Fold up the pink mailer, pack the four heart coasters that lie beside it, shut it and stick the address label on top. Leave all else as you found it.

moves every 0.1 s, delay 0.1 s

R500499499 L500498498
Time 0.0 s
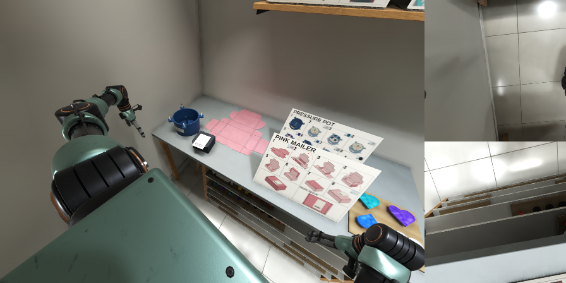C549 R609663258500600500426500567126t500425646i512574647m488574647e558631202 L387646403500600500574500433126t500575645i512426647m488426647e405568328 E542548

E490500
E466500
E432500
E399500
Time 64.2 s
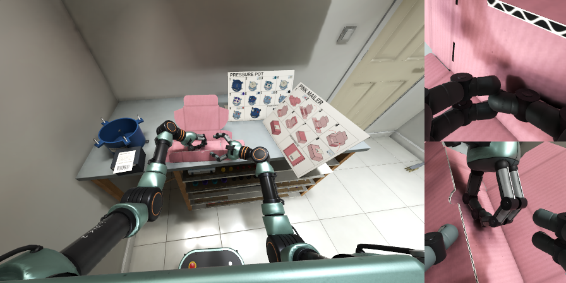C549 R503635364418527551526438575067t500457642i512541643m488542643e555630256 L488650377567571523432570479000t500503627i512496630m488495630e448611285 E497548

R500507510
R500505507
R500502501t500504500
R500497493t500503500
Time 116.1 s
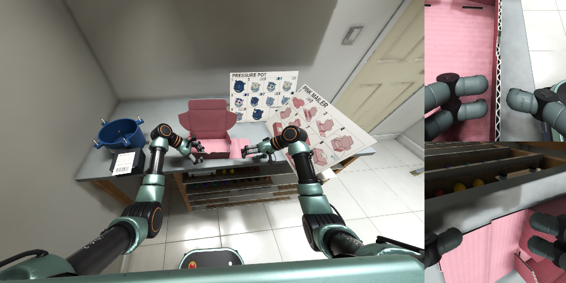C549 R545644351442580515419444486056t500463635i512536636m488536636e583622267 L488646354571571502503500400013t500517629i512487630m488487630e448618274 E497548

Lt500496500i500505500m500505500
Lt500496500i500505500m500505500
Lt500496500i500505500m500505500
Lt500495500i500504500
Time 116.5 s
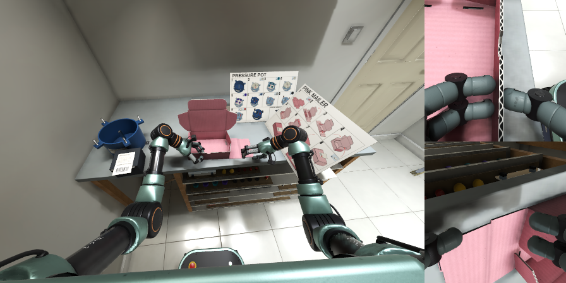C549 R545644351442580515419444486056t500463635i512536636m488536636e583622267 L488646354571571502503500400003t500513630i512493631m488493631e448618274 E497548

Lt500500499i500500499m500501499
Lt500496497i500503498m500504497
Lt500493494i500506496m500507495
Lt500491494i500507496m500508495
hold
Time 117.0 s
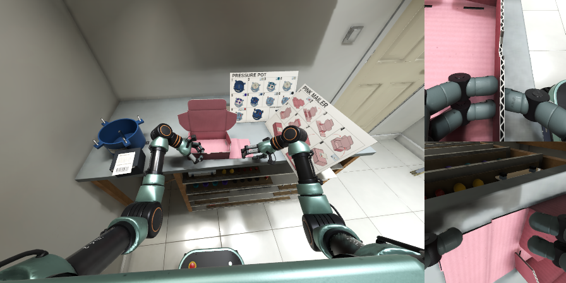C549 R545644351442580515419444486056t500463635i512536636m488536636e583622267 L488646354571571502503500400000t500511629i512495630m488495630e448618274 E497548

Lt500491495i500507496m500508496
hold
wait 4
R499499500 L500498498
hold
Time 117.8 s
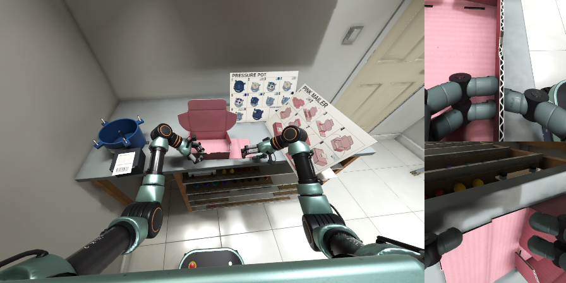C549 R545644351442580515419444486056t500463635i512536636m488536636e583621267 L488646354571571502503500400000t500510629i512495630m488495630e448618274 E497548

hold
hold
R503503497501500500500 L499491501494500500500
R506507496 L499484504487500499500
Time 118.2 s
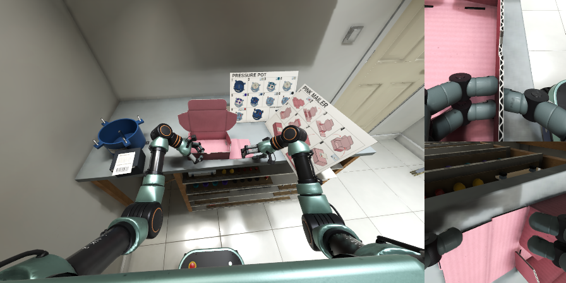C549 R545644352442580515419444485056t500463635i512536636m488536636e583621267 L488646354571571502503500400000t500510629i512495630m488495630e448618274 E497548

R505507499 L499479508484500499500
R501504505 L499482507485500500500
R498501516 L499488505491500500500
R497500525 L499495501
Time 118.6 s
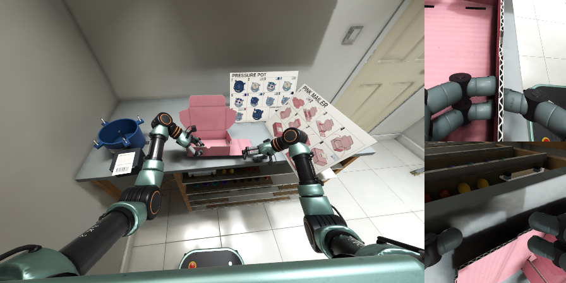C549 R546647353442580515419444485056t500463635i512536636m488536636e584622266 L488638357571569487503479402000t500510629i512495630m488495630e446610284 E497548

R495499524
R494498517 L500500498501500500500
R495497509501501499500 L500506495506500500500
R497496503 L500513492512500500500
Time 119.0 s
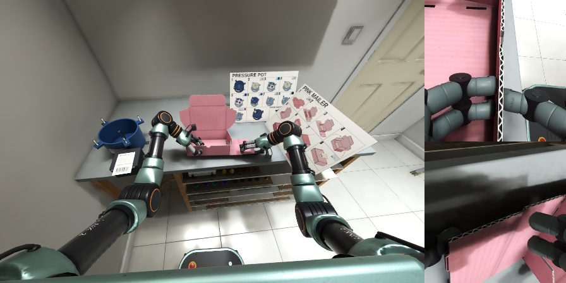C549 R545647361442580515419444485056t500463635i512536636m488536636e579619274 L488638356571569487503479402000t500510629i512495630m488495630e446609285 E497548

R496497502 L500518490515500500500
R494497503500500499500t500502498i500497497m500498497 L500517491515500501500
R492489506500500497500t500502500i500498500m500499500 L499510495509500500500
R491477510500501496500t500505500i500496500m500496500 L499504498504500500500
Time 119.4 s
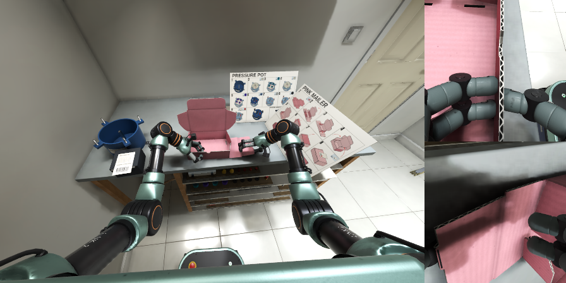C549 R542645364444581516417445485054t500464634i512534635m488535635e576618278 L488645354571571502503500400000t500510629i512495630m488495630e448618274 E497548

R487468513500502495500t500509499i500494500m500494500
R482467512500501495500i500494499m500494499 L500500498
R476467508501501494500t500508498i500494499m500494499 L500500498499500500500
R472471503501501495500t500504499i500498499m500497499
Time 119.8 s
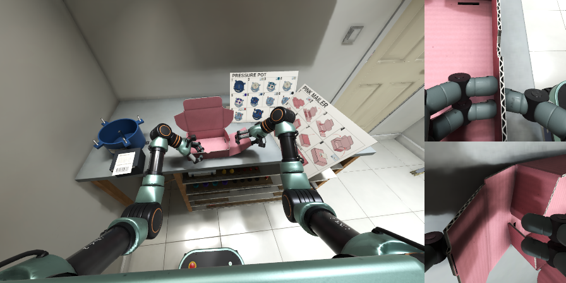C549 R537634368449584517414451487042t500470634i512529635m488529635e570615283 L488645354571571503503501400000t500510629i512495629m488495630e448618274 E497548

R469477499t500504499i500498499
R468482499500500500500t500501500i500501500
R468488499t500502500i500499500m500499500
R469493499500499502500t500500501i500500501m500501500
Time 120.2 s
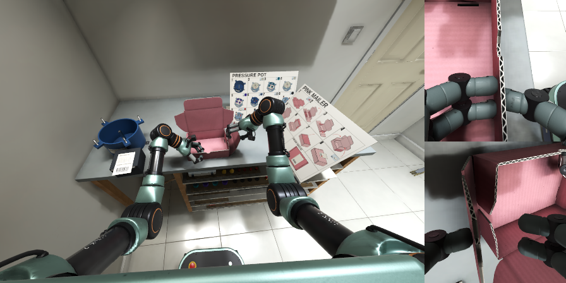C549 R523625369452586518413453487037t500473633i512527634m488527634e556612288 L488645354571571503504500400000t500510629i512495630m488495630e448618274 E497548

R471498498t500502500i500499500m500499500
R475501498t500501500i500501500m500501500
R485501498500500501500t500499499i500497494m500497495
Rt500499494i500500495m500500495
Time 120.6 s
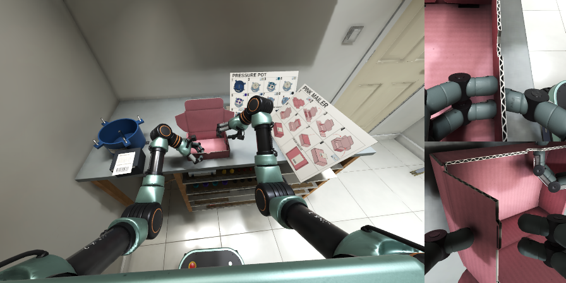C549 R514625368450585517413452487037t500472634i512526633m488526633e548611288 L488646354571571503504500400000t500510629i512495630m488495630e448618273 E497548

Rt500506494i500494496m500494496
R500499499t500507496i500496499m500496499
Ri500496500m500496500
hold
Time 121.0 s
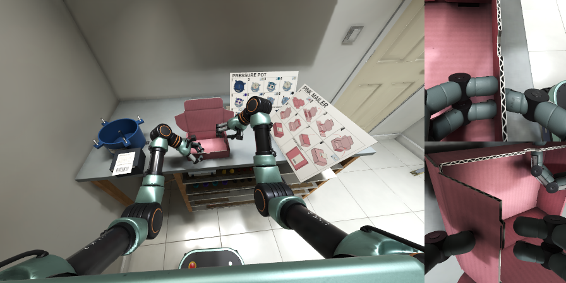C549 R514625368450585517414451487029t500476629i512522629m488522629e548612288 L488646354571571503504500400000t500511629i512495630m488495630e448618274 E497548

hold
hold
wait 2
R488503503495494506500
R477507505491489512500 Lt500487492i500511494m500512492
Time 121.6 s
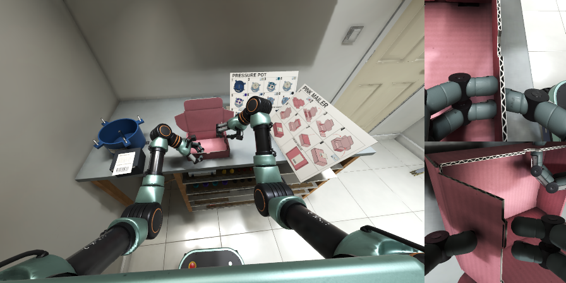C549 R512625369447584514415449485027t500477628i512521630m488521629e548610289 L488645354571571503504500400000t500511629i512495630m488495630e448618274 E497548

R479509504488490514500t500502500 Lt500486490i500512493
R489509500488495512500t500502500i500499500m500499500 Lt500485490m500513491
R502507497490499507500t500502500i500498500m500498500 Li500513492
R511507497492501503500t500503500i500497500m500497500
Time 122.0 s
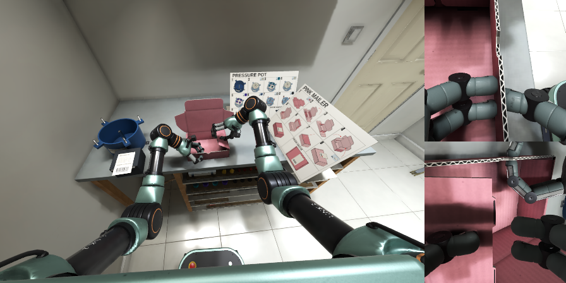C549 R507628369434575495426434488023t500480627i512520630m488520629e552605295 L488646354571571503504500400000t500510629i512495630m488495630e448618273 E497548

R514508497t500503500i500496499m500496499
R514508497498500499500t500502500
R513508498500500495500t500499501i500499500m500499500
R512508498501500491500t500496502i500502501m500502501
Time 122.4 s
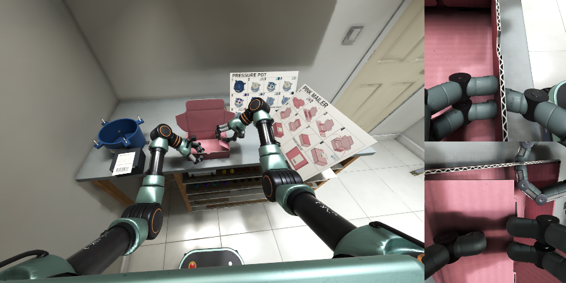C549 R511631369434575492426434491015t500484626i512517629m488517629e554604295 L488646354571571503504500400000t500510629i512495630m488495630e448618273 E497548

R511507498502500489500t500494503i500504502m500504502
R510507499502500488500t500493503i500506502m500506502
R507507499501500489500t500490502i500510501m500510501
R504506499501500491500t500493501i500510501m500510501
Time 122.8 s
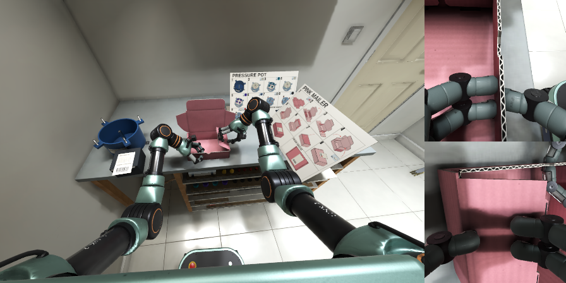C549 R516635369448585494416447490030t500476629i512523630m488523630e553605295 L488646354571571503504500400000t500510629i512495630m488495630e448618273 E497548

R502506499501500492500t500495501i500508500m500508500
R501507499501500493500t500498500i500506500m500506500
R498511499t500497499i500506500m500506500
R496515498500500497500t500498500 Lt500489493i500510494m500510494
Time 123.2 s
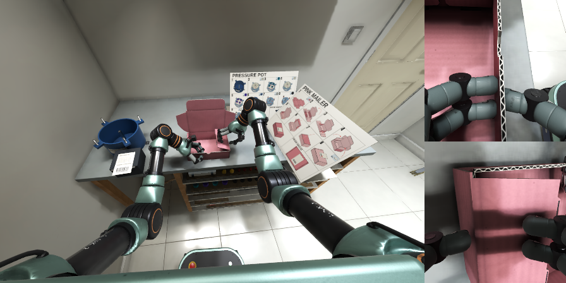C549 R517637369455589495411455489042t500471630i512531630m488531630e551605295 L488646354571571503504500400000t500510629i512495630m488495630e448618273 E497548

R494516498501500489500i500503501m500503501 L501499498500498500500t500496498i500504498m500504498
R493515498503501480500t500503500i500498501m500498501 L503499498500496500500t500501500i500499500m500499500
R494514499503501478500t500503500i500494501m500494501 L503499498500495500500t500502500i500498500m500498500
R497515499502500481500t500505498i500496499m500496499 L502498498500495500500t500503500i500496500m500496500
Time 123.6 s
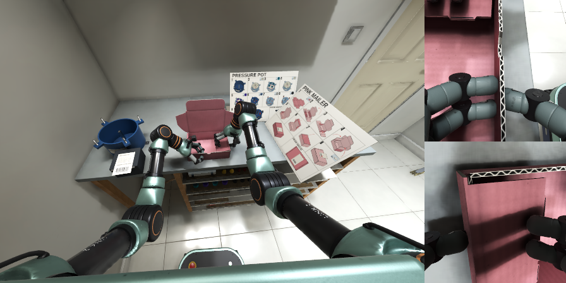C549 R516644369472596497405472489046t500470630i512532630m488532631e544605293 L489646353571571505507500400000t500512629i512494630m488495630e448619272 E497548

R502514499502500486500 L501496499500496500500t500504500i500495500m500496500
R505514499502500491500t500504499i500499500m500499500 L500493499t500512501i500486500m500486500
R506511500501500493500m500499500 L499490499t500518501i500480500m500480500
R507508500501500495500 L498487499t500519505i500474508m500474508
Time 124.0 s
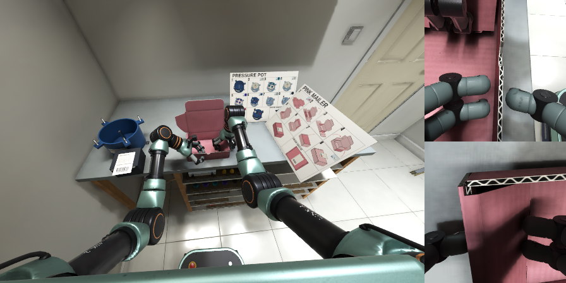C549 R517650369489599499401489488038t500474628i512530630m488529630e538604292 L489644353570571509512500401018t500520630i512485630m488485631e450620270 E497548

R507504500500500500500i500498500m500498500 L497485499t500520513i500474516m500473516
R508501500499500506500t500501500 L497484499t500525514i500474514m500473514
R506499500499500510500 L498483499t500524509i500482506m500482506
R503497499499500510500t500502500i500498500m500498500 L500483500500501499500t500514503i500486502m500487502
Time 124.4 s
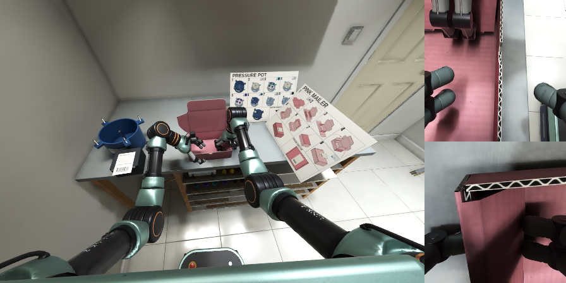C549 R520651369487599499402487488037t500475628i512529630m488529630e540605292 L488638353570571509512500401080t500549644i512452646m488451646e449619272 E497548

R501497499500500507500 L501482503500501497500
R500496499500500504500t500503499i500497499m500497499 L503484505500501494500t500502500
R499497499500500501500t500504499i500496499m500496499 L506487507500502492500i500499500
R499497499500500499500 L508490508500502492500
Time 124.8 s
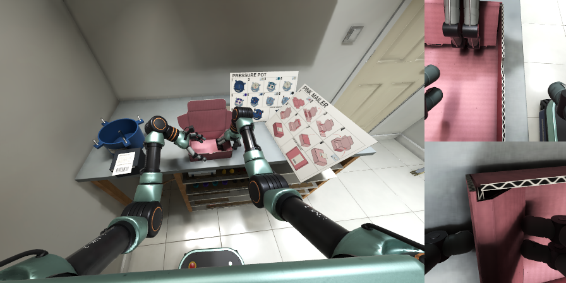C549 R520651369478598498403478489036t500475629i512528630m488528630e543606292 L489631355574567508511500401100t500559646i512441647m488442647e448617274 E497548

R500498499500500497500t500505498i500496499m500496499 L510492509500502491500
R500499499500500497500t500505498i500496499m500496499 L510493509500502491500
R500501499501500495500t500506498i500495499m500495499 L510494509500502491500
R500502499501500493500i500495499 L510494510500502491500
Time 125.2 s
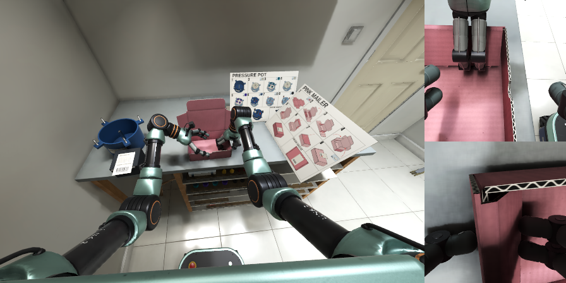C549 R520651369482598498402481489031t500478628i512526630m488526630e542605292 L493628359582557505507498400101t500560646i512442647m488442647e447615278 E497548

R500502499501500493500t500506498i500495499m500495499 L511495509500502491500
R500501499501500495500t500506497i500495498m500495498 L512495509500502491500
Rt500506497i500494498m500494498 L514497508500502493500
Rt500506498m500494499 L516498507500501495500
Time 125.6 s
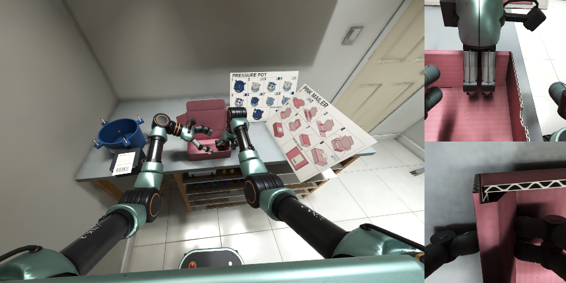C549 R520652369490599499401490488023t500482627i512522629m488522629e540605292 L498626363589546502504497400101t500560646i512442647m488442647e446611282 E497548

Rt500507498i500494499 L517500505500500497500
Rt500508497i500493498m500493498 L517502504500500498500
Rt500509496i500492498m500492497 L517502503
Rt500509495i500491497m500491497 L516502503
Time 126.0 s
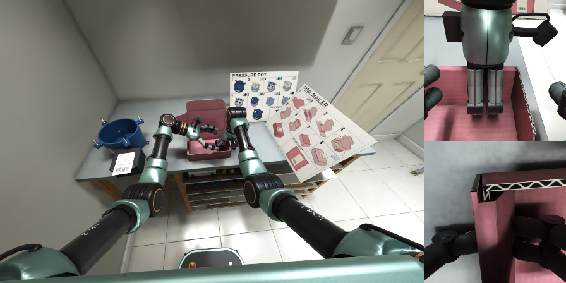C549 R520652369490599500401490488021t500483628i512521630m488521630e539605292 L506627366591542501502497400101t500560646i512442647m488442647e450608286 E497548

Rt500510495 L516503502
Rt500511494i500491496m500490496 L515503502
Rt500512494i500490496 L514502501
L513501501
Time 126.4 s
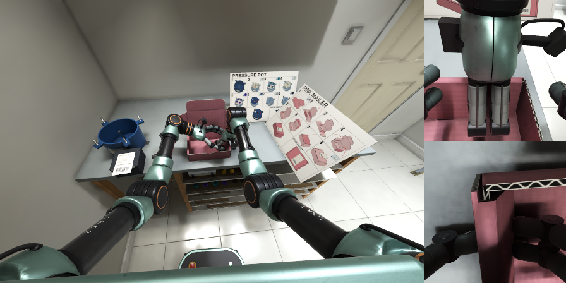C549 R520652369490599500401490488021t500483629i512521630m488521630e539605292 L511628367591542501503497400101t500560646i512442647m488442647e452606287 E497548

Rt500513493i500489495m500489495 L511501501
L508501501
Rt500513492i500488495m500488495
L502499499
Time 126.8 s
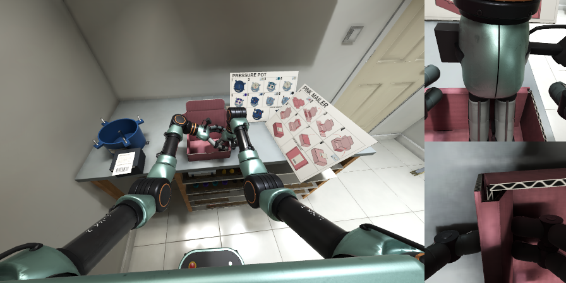C549 R520652369490599499401490488018t500484628i512519630m488519630e539605292 L515629368591542501503497400101t500560646i512442647m488442647e455604288 E497548

Rt500514492i500488495m500488495
hold
Rt500514491i500489495m500489495
R499499499500500501500t500514490i500488495m500488494
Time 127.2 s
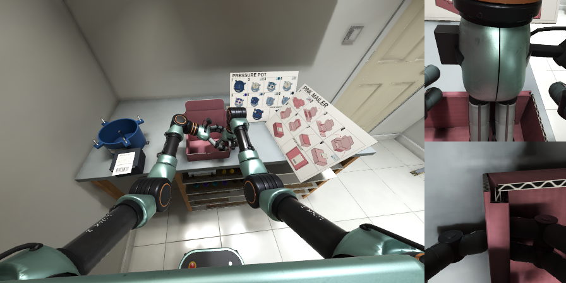C549 R520652369490599499401490489010t500488628i512515629m488515629e539605292 L516629368591542501503497400101t500560646i512442647m488442647e455604288 E497548

R500497499499500505500m500489495
R500494499499500508500t500514491i500489496m500489495
R501494499500500507500t500514492i500489496m500489496
Rt500515490i500489495m500488495
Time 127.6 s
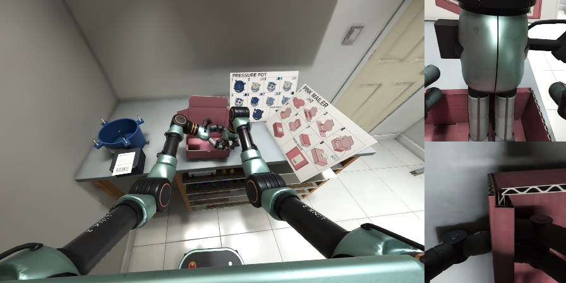C549 R520651369483599498402483489005t500491627i512512628m488512628e541605292 L516629368591542501503497400101t500560646i512442647m488442647e455604288 E497548

Rt500516489i500487494m500486494
Rt500516488i500486494m500486493
R500501499500500496500
R500503499501500492500
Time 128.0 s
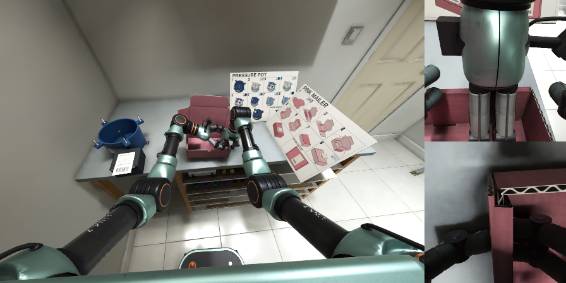C549 R520651369482598499402482489004t500491628i512512629m488512629e542606292 L516629368591542501503497400101t500560646i512442647m488442647e455604288 E497548

R499502499501500493500
hold
hold
hold
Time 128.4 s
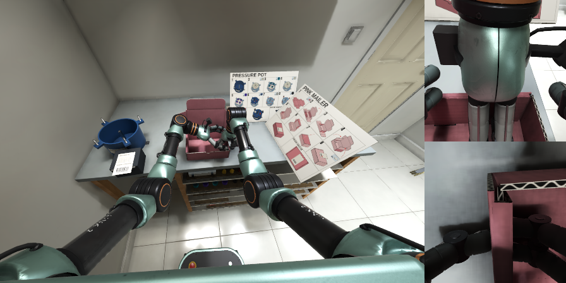C549 R520652369490600499401490489004t500491628i512512630m488512629e539605292 L516629368591542501503497400101t500560646i512442647m488442647e455604288 E497548

L501502499
Rt500513491i500490495m500490495 L502506500
Rt500511492i500492496m500491496 L501509500
Rt500509494i500493497m500493497 L500509499
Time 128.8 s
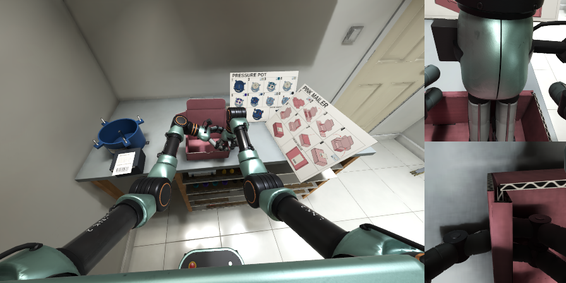C549 R520652369490599499401490489004t500491628i512512630m488512629e539605292 L516632369591542501503497400101t500560646i512442647m488442647e455604288 E497548

Ri500494497m500494497 L500509498
Rt500508495i500495498m500494498 L500511498
Rt500507495 L500512498
R500499499m500495498 L500513498m500498500
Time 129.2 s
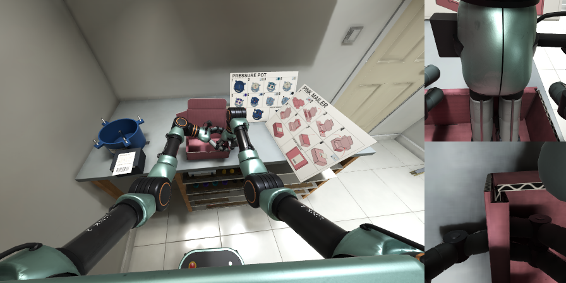C549 R520652370490599499401490489005t500491629i512512630m488512630e539605292 L516633369591541502503500400100t500560646i512442647m488443647e455604289 E497548

Rm500495497
Rt500505497i500497498m500496498 Lm500496500
Rt500502499i500499499m500499499 L499512497
Rt500499500i500501500m500501500
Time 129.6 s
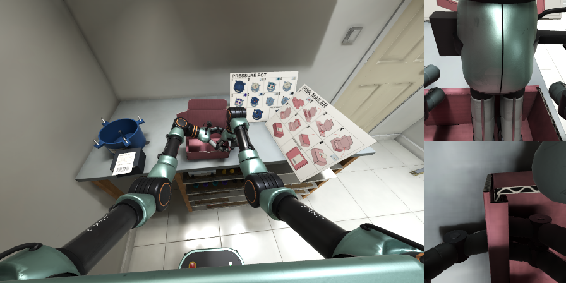C549 R520652370490599499401490489005t500490629i512513631m488512631e540605293 L516633370591541503503502400100t500560646i512442647m488444647e455604289 E497548

Rt500498500i500502500m500502500 Lm500495499
Rt500497500i500503500m500503500
Rt500496500i500504500m500504500 Lm500495500
Ri500502500m500502500 L500510498m500495500
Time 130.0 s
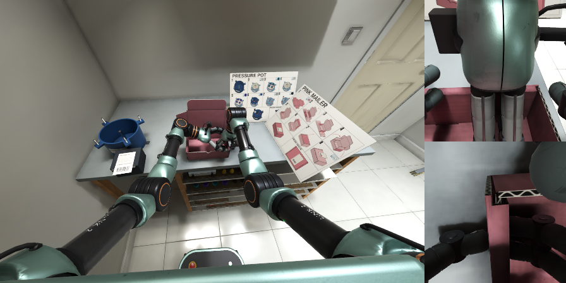C549 R520652370490599499401490489011t500487629i512515631m488515631e540605293 L516633370591541503503502400100t500560646i512442647m488443646e455604289 E497548

Rt500496500
Lm500494500
hold
hold
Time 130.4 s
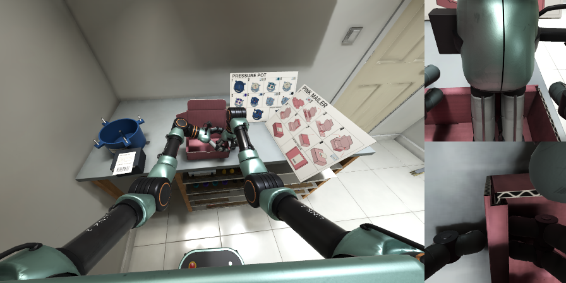C549 R520652370490599499401490489016t500483629i512517631m488517631e540605293 L516633370591541503503502400100t500560646i512442647m488443646e455604289 E497548

Rt500499501
Lm500494500
hold
Lm500493500
hold
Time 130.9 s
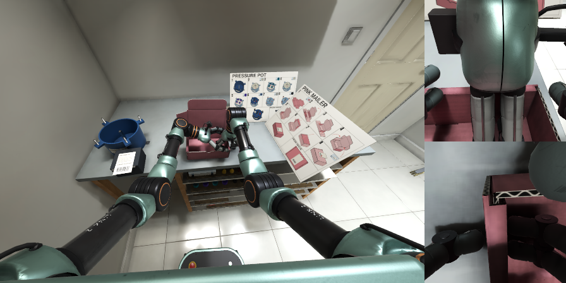C549 R520652370490599499401490489017t500482630i512517631m488517631e540605293 L516633370591541503503502400100t500560646i512442647m488443647e455604289 E497548

hold
R501501501
hold
R501501502 Lm500492499
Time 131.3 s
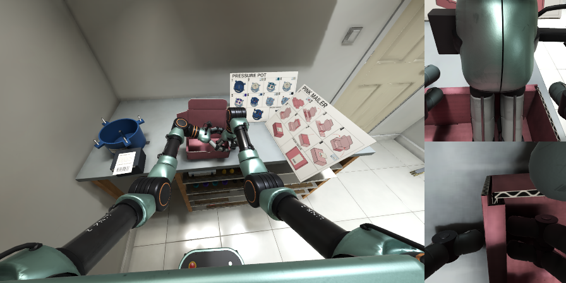C549 R520652370490599499401490489017t500482630i512517631m488517631e540605293 L516633370591541503502502400100t500560646i512442647m488442647e455604290 E497548

hold
hold
R501500500
Rt500495500i500505500m500506500 L500506498495501502500
R501500499500501500500 L502497496495502502500m500492498
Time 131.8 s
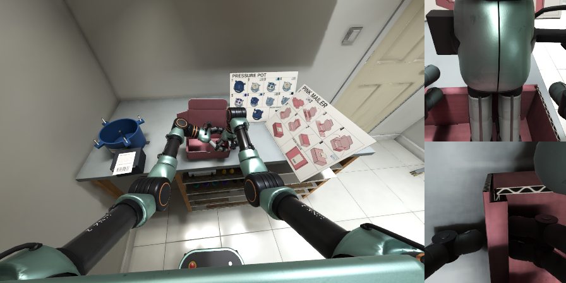C549 R520652370490599499401490489017t500482630i512517631m488517631e540605294 L516633370591541503502502400100t500560646i512442647m488442647e455604289 E497548

R501499499 L498488494495503501500m500492498
R501498497500502500500i500502500 L489481492
R501497496500502500500t500499500 L480480491498502500500m500503501
R500498495500502500500 L477486491m500506501
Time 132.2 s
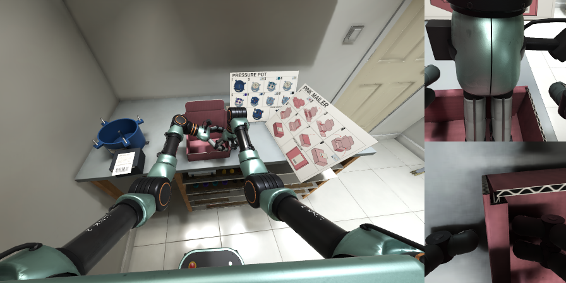C549 R520652369490599499401490490027t500477630i512522631m488522631e539605291 L514629367591542499500498400104t500560646i512442647m488435645e454604287 E497548

R501491496500501502500 L479491493m500506501
R502481498499501506500 L483495495500500500500
R505468499499500511500 L484494495
R506459499499500514500 L483494494
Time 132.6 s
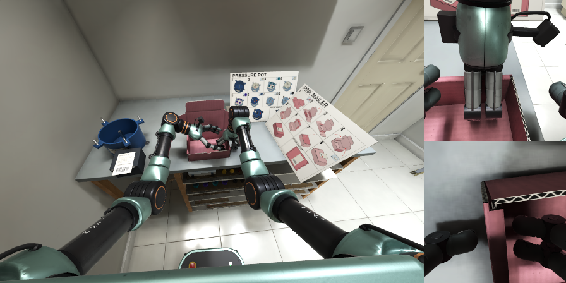C549 R521648368486599499401486492028t500477630i512522631m488523631e541606291 L506625365591542497499497400101t500560646i512442647m488440646e450607286 E497548

R508460502500502515500 L480492493501502500500t500499500i500501500m500502500
R510468508500507516500 L478490491503504499500t500489501i500509501m500510501
R518474511499513517500 L478488490506506498500t500498500i500502500m500503500
R526477508497517516500 L481487489508509497500t500488501i500509501m500510501
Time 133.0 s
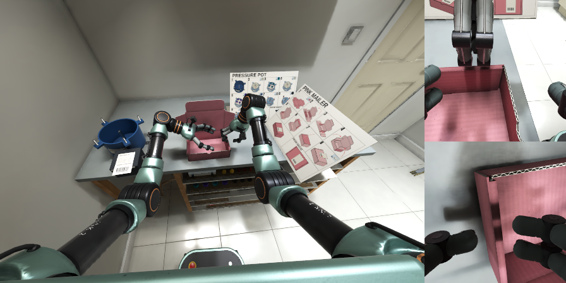C549 R523633370466594500406466496028t500477630i512522631m488523631e550604295 L498622362591542496496499400096t500557646i512444647m488444647e445609285 E497548

R534475505495520515500 L482485489509511497500t500503499i500498499m500498499
R536473502493521514500 L484485489509511497500
R532473500492519512500 L486488490507509498500t500506499
R527476499493516511500 L488490491506508498500m500498500
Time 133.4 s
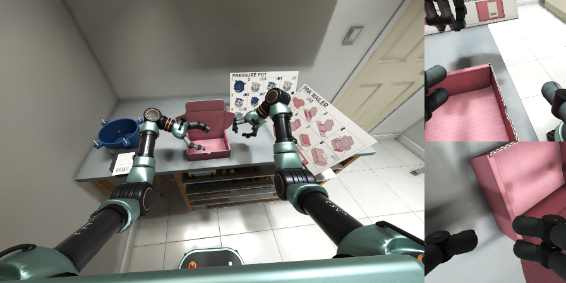C549 R535623373447585506418448523028t500477630i512522631m488523631e566604296 L490617358591539489483511402091t500554646i512446647m488447647e440608286 E497548

R519483499495511508500 L491493494505505498500
R509493499 L495496497502502499500
L498499498
R499499499500500500500
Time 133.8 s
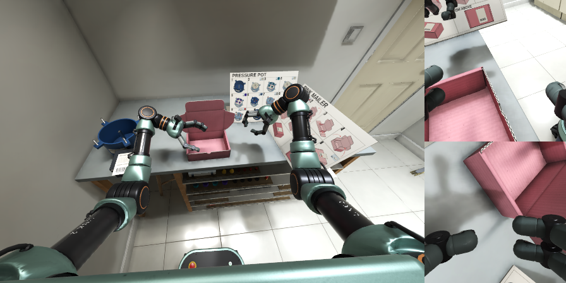C549 R543616373440579509429442540028t500477630i512522631m488523631e576602295 L486614356591538484476518405095t500557645i512445646m488444646e437608286 E497548

hold
hold
R499498499 L501497499
R499494499e499494501 L500494499e500493502
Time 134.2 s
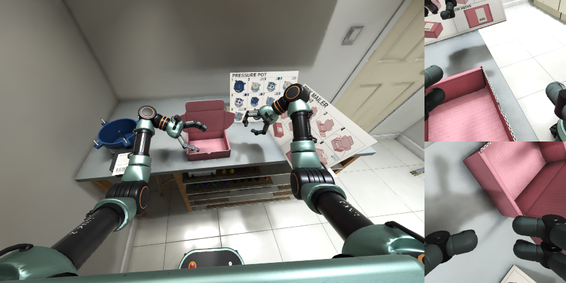C549 R544616373440579509430442540028t500477630i512522631m488523631e576602295 L486614355591538484476518405095t500557645i512445646m488445646e437608286 E497548

R499488499e499488501 L500488499e500487502
R500482499e499482500 L499483498e500481502
R500478498e499478501 L500477498e500477502
R500473498e499476502 L500473498e500475503
